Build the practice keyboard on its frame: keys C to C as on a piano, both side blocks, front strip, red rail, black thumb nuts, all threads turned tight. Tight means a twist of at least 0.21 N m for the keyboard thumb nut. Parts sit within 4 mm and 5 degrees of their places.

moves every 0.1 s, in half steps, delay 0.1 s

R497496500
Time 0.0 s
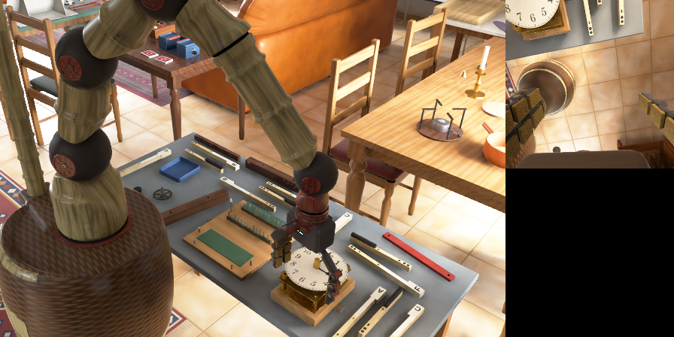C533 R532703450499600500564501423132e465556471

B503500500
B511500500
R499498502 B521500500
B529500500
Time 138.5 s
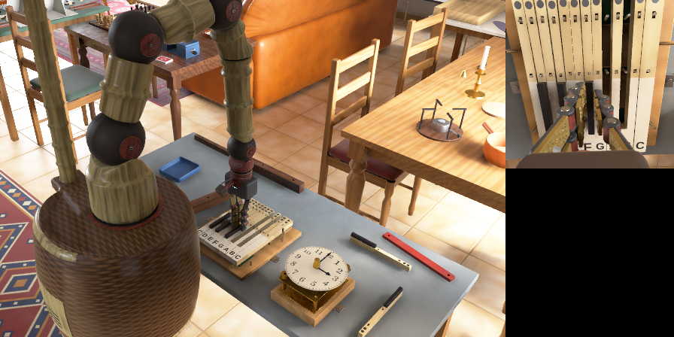C533 R495759567499600500574500433010e482587553

R500498497500500500507
hold
hold
hold
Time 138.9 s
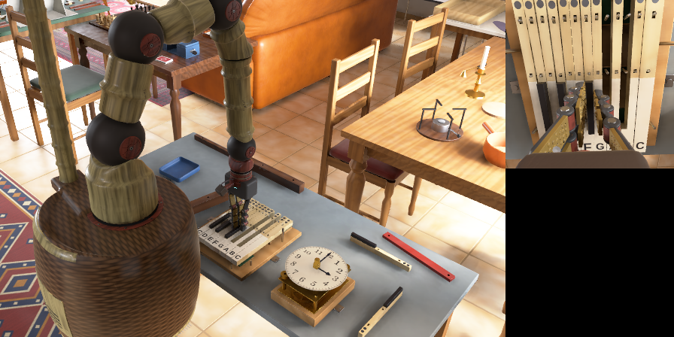C533 R495759567499600500574500433013e482587553

hold
hold
hold
Re514500508
Re514500508
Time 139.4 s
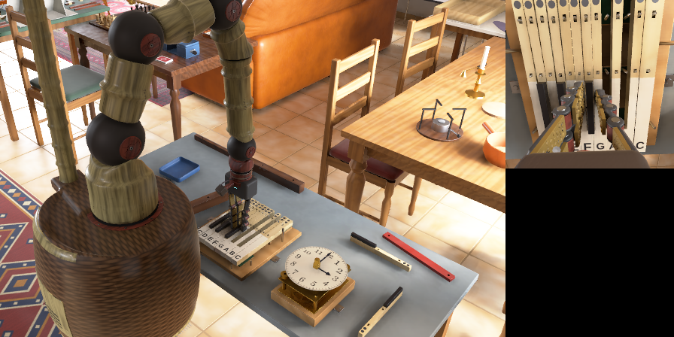C533 R495759567499600499574500433018e482587554

hold
R500492497
R502474497
R512454497
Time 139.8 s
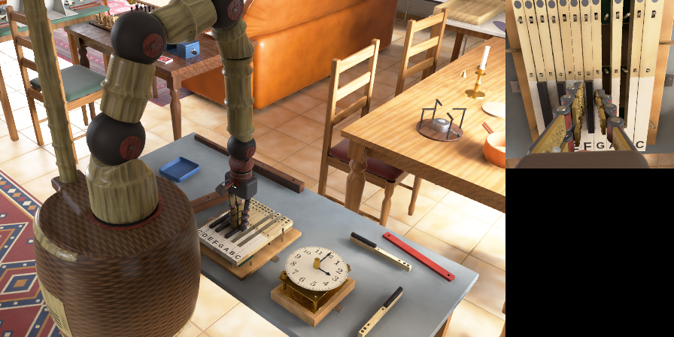C533 R495758567499600499574500433018e482586554

R548448493500502500500
R583454489500510500509
R611466488502526501500
R620478487500544500500
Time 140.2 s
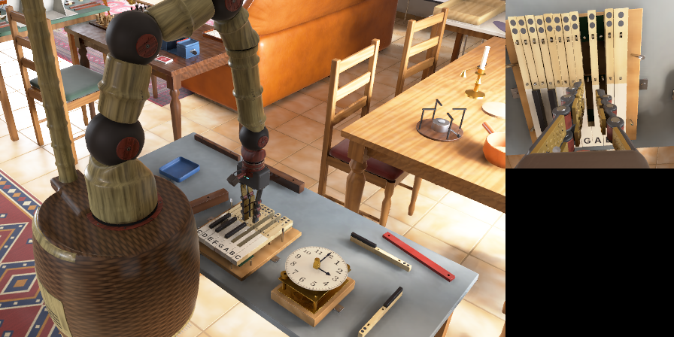C533 R507749566499600500571501429018e483580548

R622482486498560499500
R622484486498568499500
R618486485500572497500
R612490486500574497500
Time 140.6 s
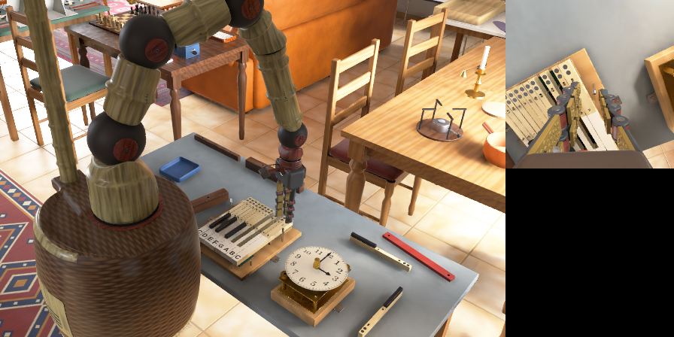C533 R533746564498600500534501406027e493581541

R611494488500574497500
R613498489498574499500
R614500487498574499500
R618502488500572497500
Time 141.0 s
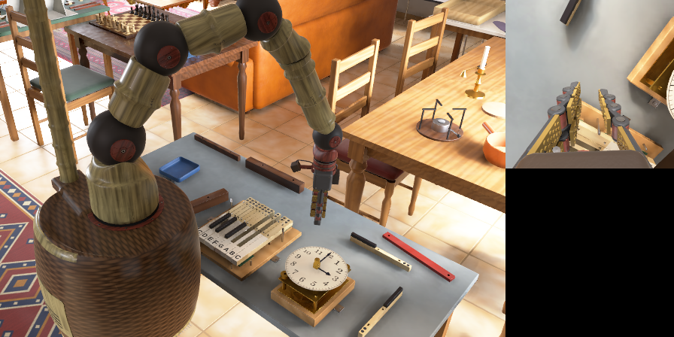C533 R557745562499600500480500402027e504587537

R620506487500566497500
R618508488500558497500
R611510488500544497500
R597512490500526497500
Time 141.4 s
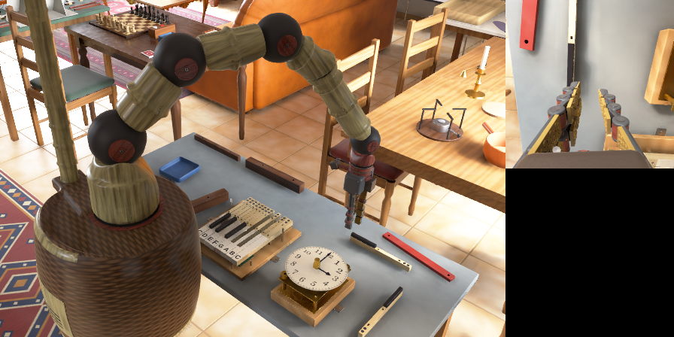C533 R583747559499600500439499421027e515598534

R566520494500512497500
R537526497
R510518500
hold
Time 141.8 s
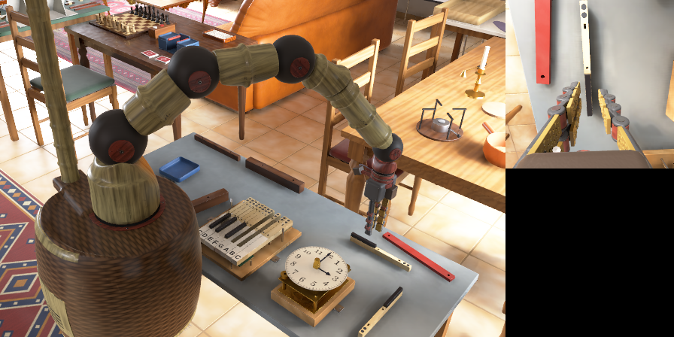C533 R596753558499600499432499427027e523610533

hold
hold
hold
hold
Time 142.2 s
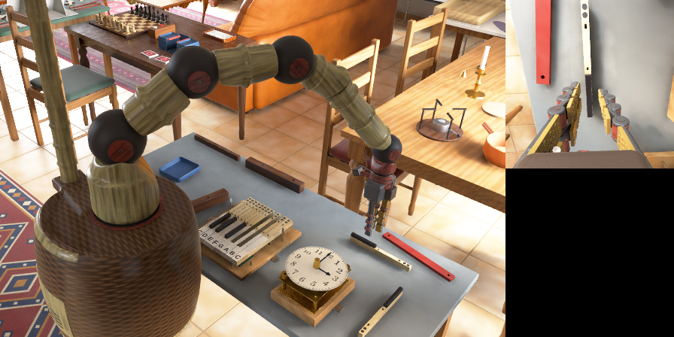C533 R595753558500600500432499426027e523611533

hold
R496496502
hold
hold
hold
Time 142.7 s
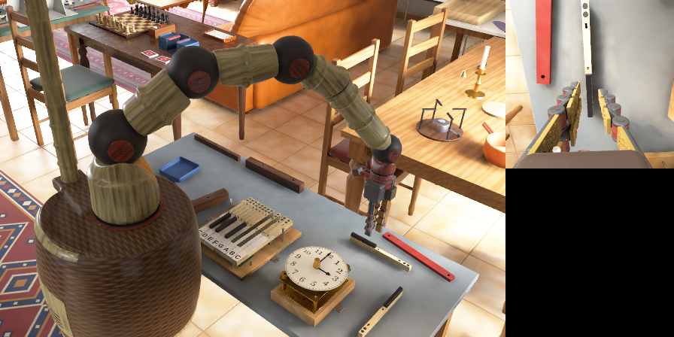C533 R595753558500600500432500426027e523611534

R497514500
R496530502
R496544502
R498544503
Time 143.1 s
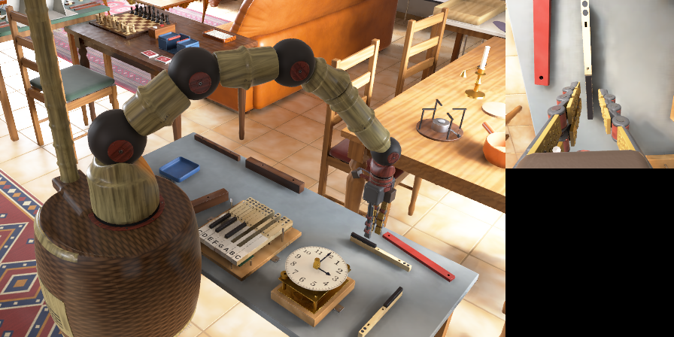C533 R595756558500600500432499426027e523614534

R497538500
R497524500
R496510499
R496500499
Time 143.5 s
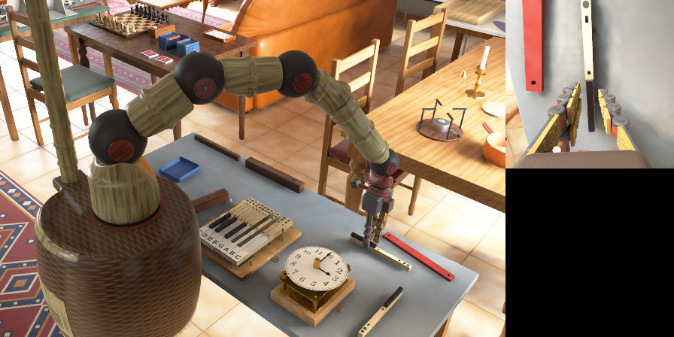C533 R596765559499600499432499426027e525620535

hold
R497496500500500500473
R497496500
hold
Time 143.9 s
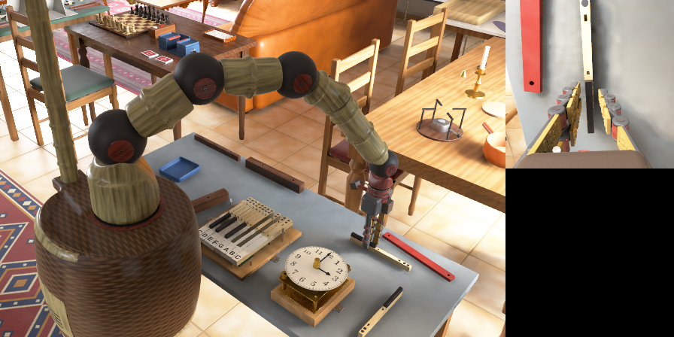C533 R595765559500600500432499426027e525620535

hold
hold
hold
hold
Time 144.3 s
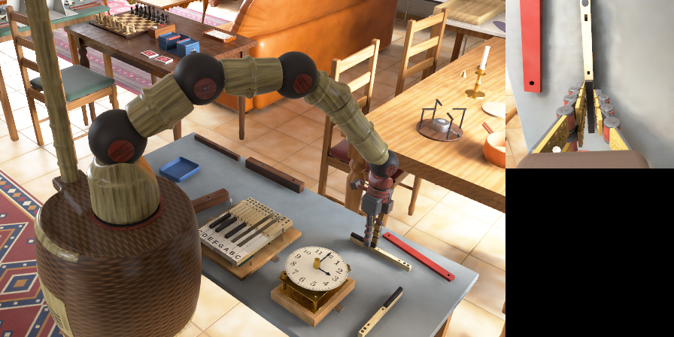C533 R595765559499600500433499426011e525620535

hold
hold
hold
hold
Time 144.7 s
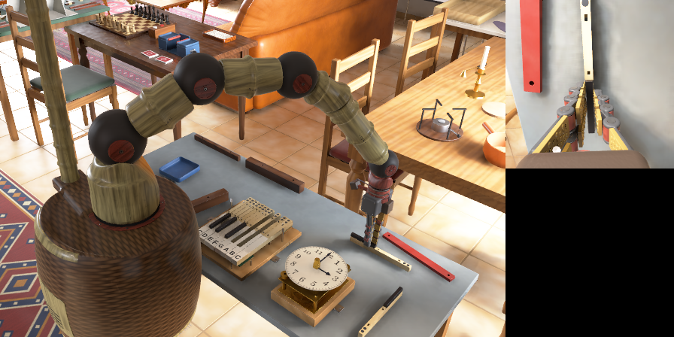C533 R595765559499600500433499426010e525620535

hold
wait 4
R497472500
R493448500
R480422500
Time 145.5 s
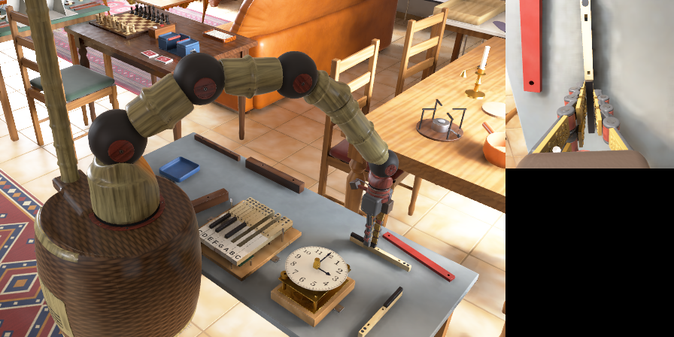C533 R595764559499600500433499426010e525619535

R457418501500498500500
R430424503500490500500
R408442504499480502500
R396460505499466502500
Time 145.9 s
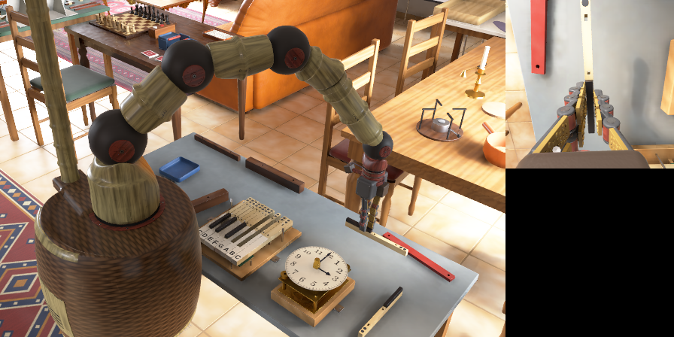C533 R587749559501600500435501424010e518603534

R395470507499454502500
R398478507500446503500
R404480506500444503500
R409484502499442502500
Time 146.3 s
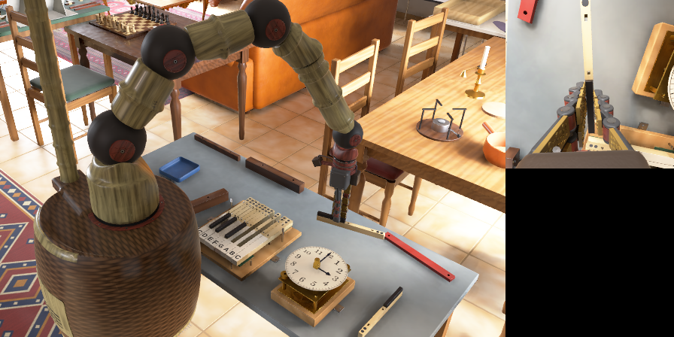C533 R566742560501600500461501408010e507589535

R413488503499442502500
R415492504499444502500
R415494504499444502500
R416498502499442502500
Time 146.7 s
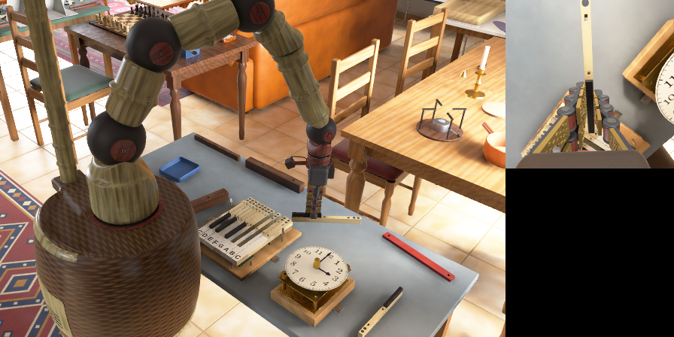C533 R548740561500600500501500400010e498581536

R416500502499442502500
R412506502500444500500
R406510503502444501500
R399512502500446503500
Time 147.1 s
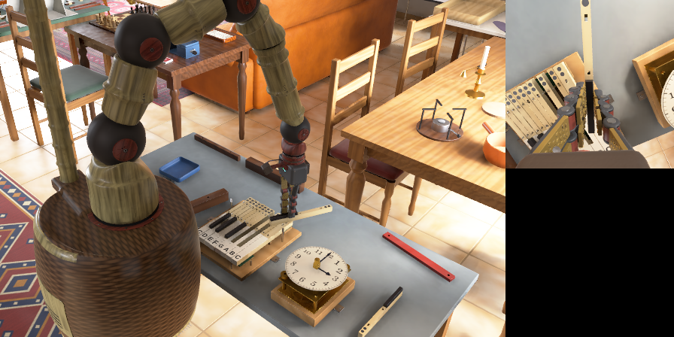C533 R530741561500600499542499409010e490577538

R395514504499450502500
R398518504500462500500
R409522502502476501500
R437526501
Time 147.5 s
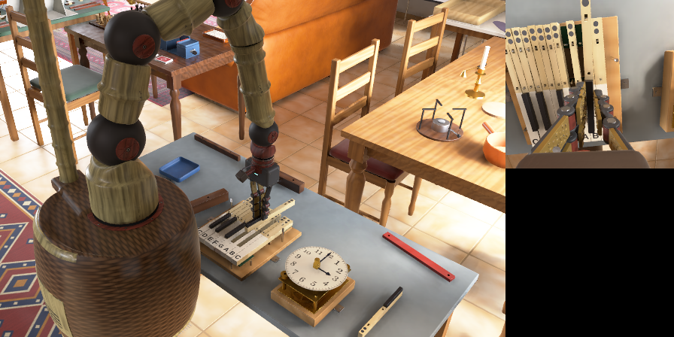C533 R509744562501600499571499430010e482576543

R466528499
R488518499
hold
hold
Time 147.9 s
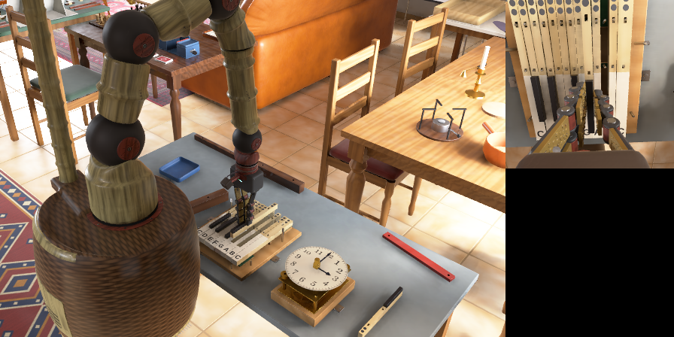C533 R500750563500600499574500433010e481579547

R498496496
hold
hold
R502498497
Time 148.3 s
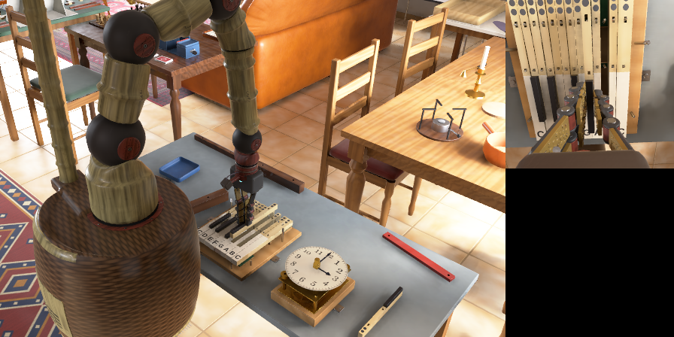C533 R500750563500600500574500433010e481579547

hold
R502498497
hold
R500498497
hold
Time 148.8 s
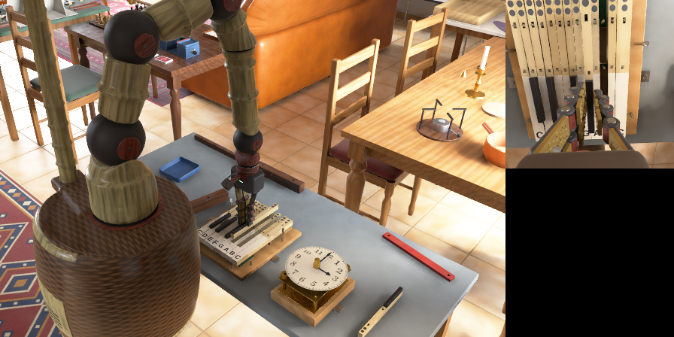C533 R500750563500600500574500433010e482579547

hold
R498500499
R498504499502500501500
R500506497
R500508497
R500508497
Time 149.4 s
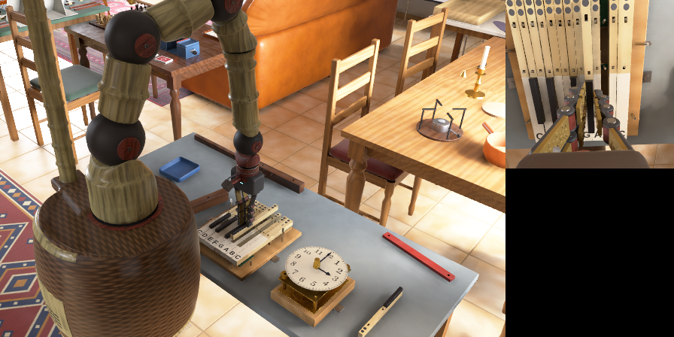C533 R500752563499600500574501433010e482580547

R500506497
R500506497
R500506497
R500508497
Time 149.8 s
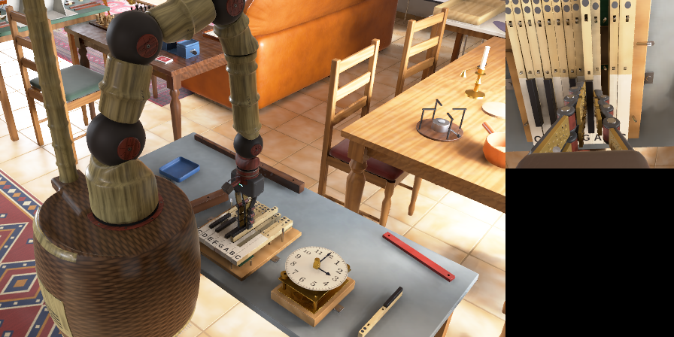C533 R500754563499600500574501433010e483582548

R500508497
R500508497
R500506497
R500506497
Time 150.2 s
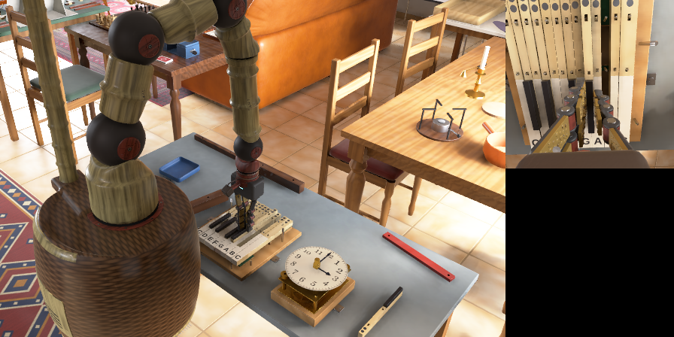C533 R500756563499600500574501433010e484584549

R500506497
R500508497
hold
R500502497
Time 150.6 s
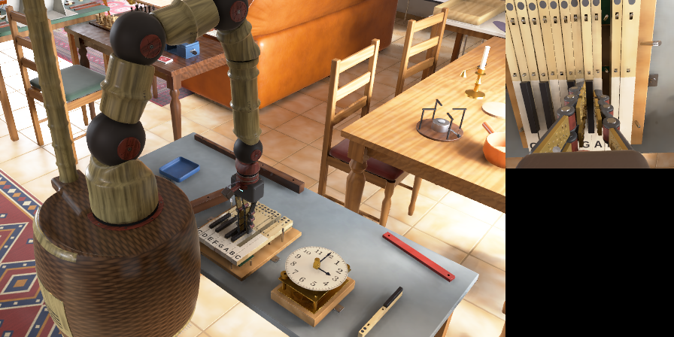C533 R500758563499600500574501433010e485586549

hold
hold
hold
R500496497500500500510
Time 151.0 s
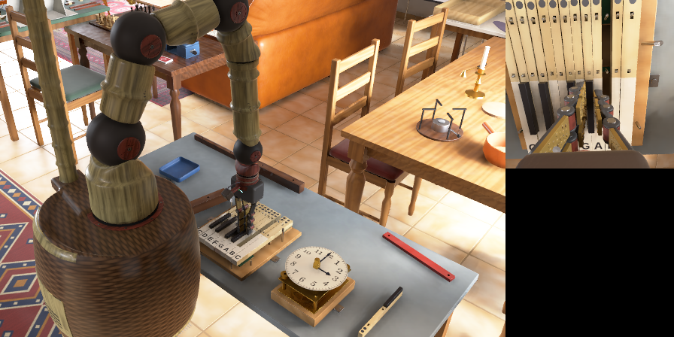C533 R500759563499600500574501433010e486587550

R500496497500500500507
hold
hold
hold
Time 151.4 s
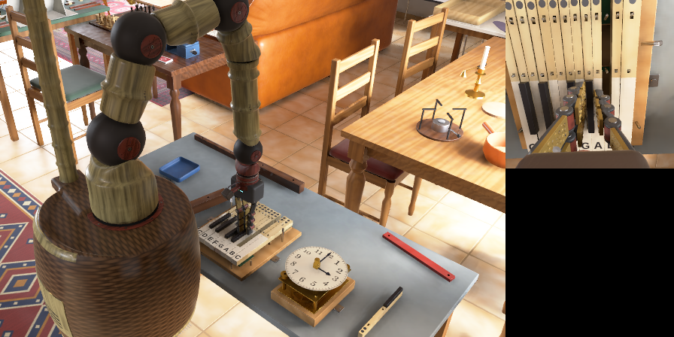C533 R500758563499600500574501433015e486586550

hold
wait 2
R501474496
R509452492
R536438475500502500500
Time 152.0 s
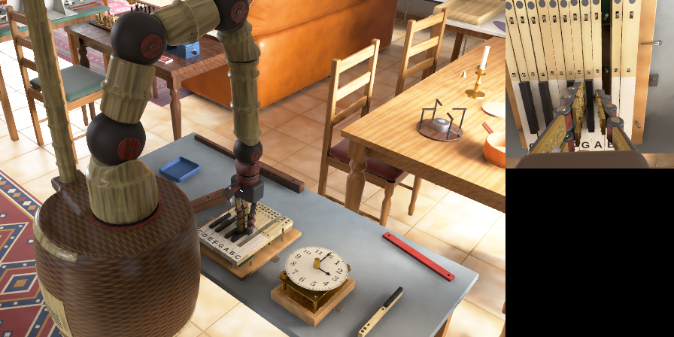C533 R500757562499600500574501433017e485585549

R563442455500510500509
R584448443500534500500
R590458439499558502500
R583464445499570502500
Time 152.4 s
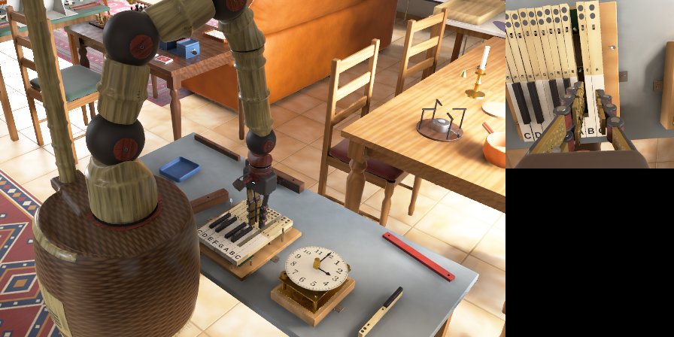C533 R511745555499600501567501425017e486576538

R574468450498574499500
R565472453498576499500
R559474457498576499500
R558478458498576499500
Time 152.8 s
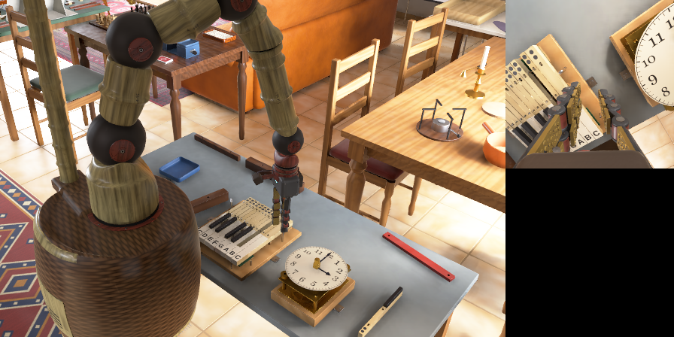C533 R528739545499600501521501402026e490573528

R557480463498574499500
R555484463498574499500
R553484462498574499500
R555484463500574500500
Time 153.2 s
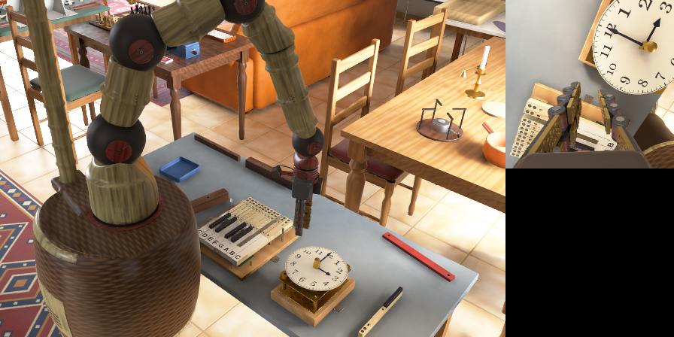C533 R540736537499600501467501406026e494573522

R552486464500574500500
R552490464498574499500
R553490465498574499500
R552492464500574500500
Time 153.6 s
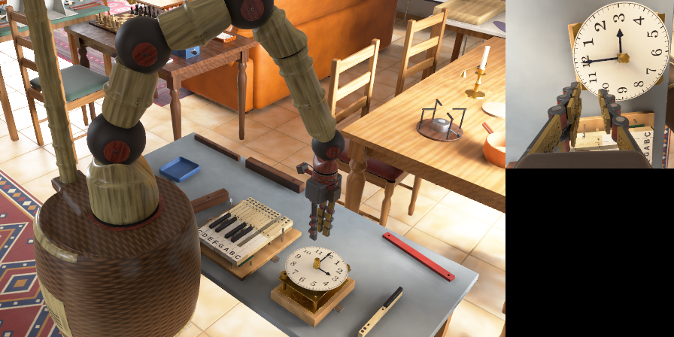C533 R552733529500600501423500437026e498574517

R555492463498574499500
R556496462498574499500
R556498462498574499500
R560500460500574500500
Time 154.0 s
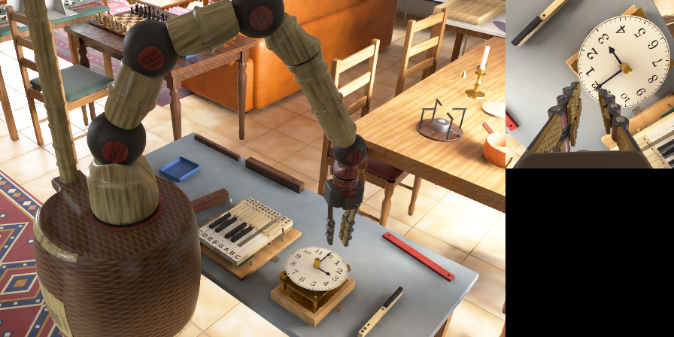C533 R564733521499600500401499486026e504578512

R564500458500574500500
R570502452500574497500
R576506447500570497500
R584516443498558499500
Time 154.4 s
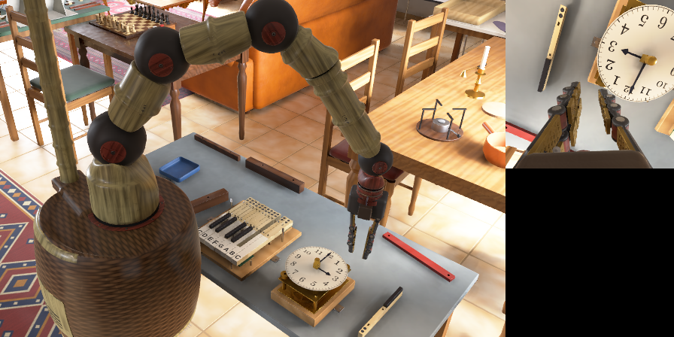C533 R578734512499600500408499539026e511584507

R588530441498544499500
R571554451500524497500
R548572466500508497500
R521568485
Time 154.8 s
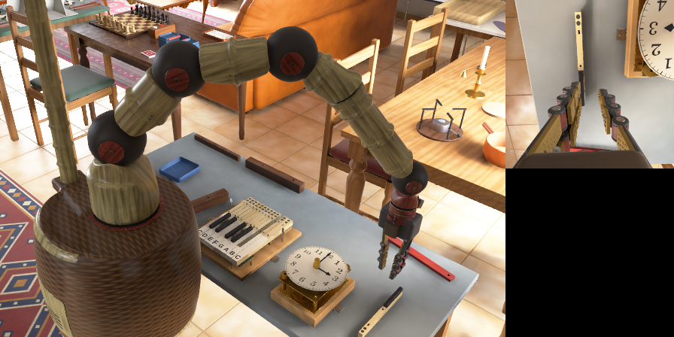C533 R596741501499600501426499567026e521597500

R505550496
R497524500
R494506501
hold
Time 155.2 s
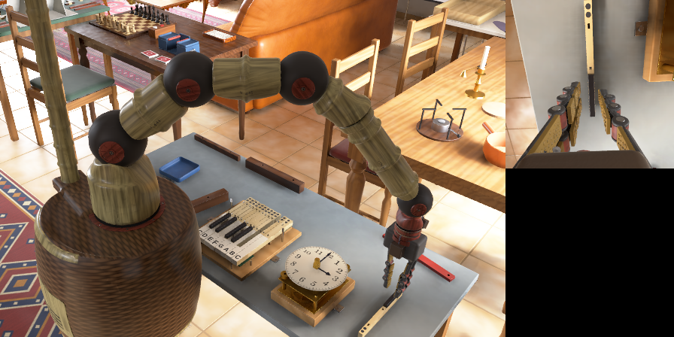C533 R599753499499600500426499567026e526607499

hold
hold
hold
R496496502
R495494504
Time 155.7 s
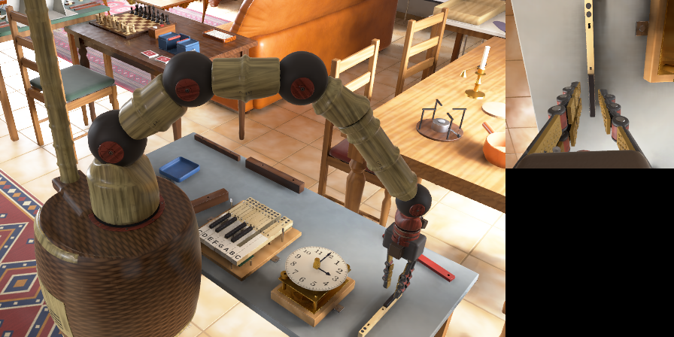C533 R599753499500600500426500567026e526607499

hold
hold
hold
R497514500
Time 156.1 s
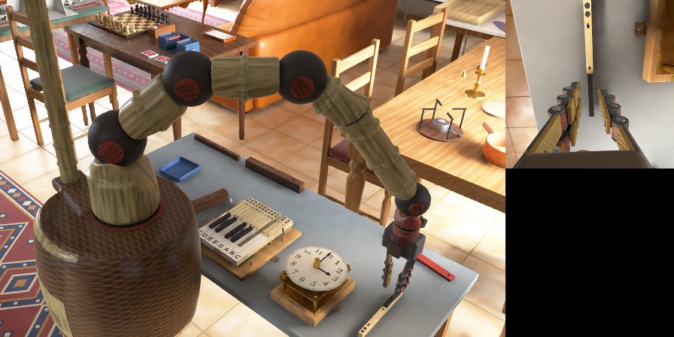C533 R598752499500600500426500567026e525607500

R496530502
R496544502
R499544502
R499538502
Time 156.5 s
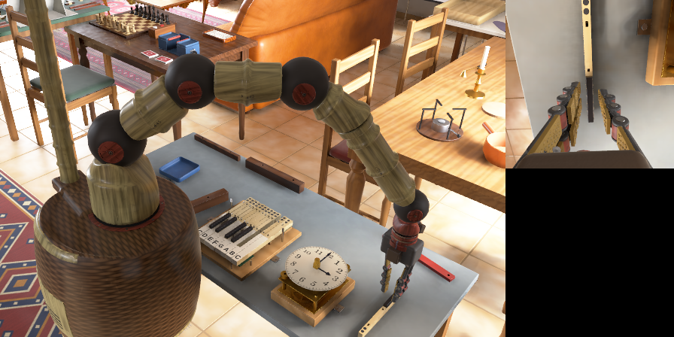C533 R598758499499600500426499567026e527611500

R496526502
R497510500
hold
hold
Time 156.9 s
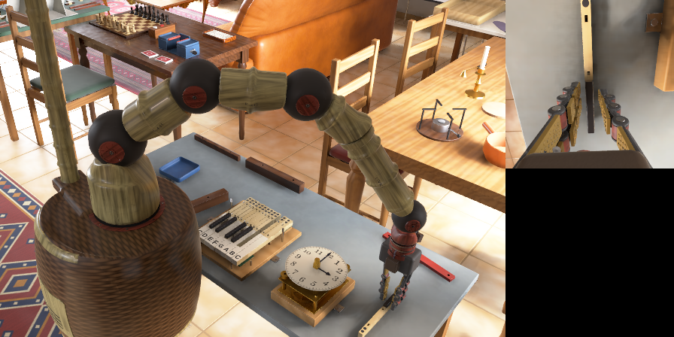C533 R598765499499600500426499567026e529616500

R497496500500500500474
R497496500
hold
hold
hold
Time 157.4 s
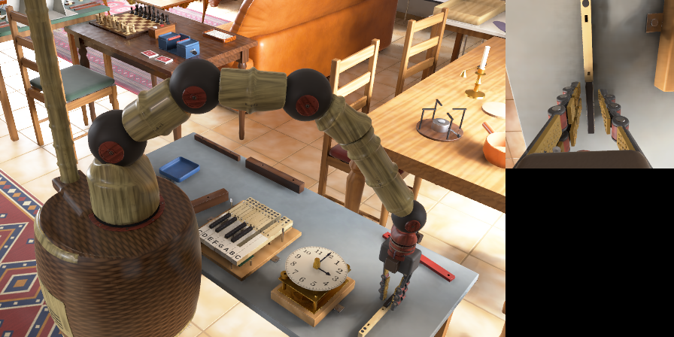C533 R598765499499600500426500567026e529616500

hold
hold
hold
hold
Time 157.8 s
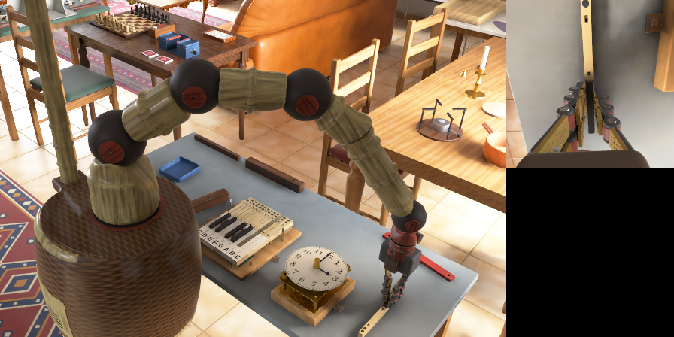C533 R598765499499600500426500567011e529616500

hold
hold
hold
R497470500
